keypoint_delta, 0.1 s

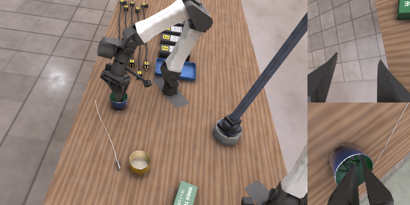R -41 801 763, -25 90 -36, -37 -43 -82, 13. L 283 717 211, -56 81 -16, 41 44 80, 75. Camera 849, 8 72 68, 99 -11 0

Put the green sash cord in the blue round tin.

R501498500500499497503503504 L500500500
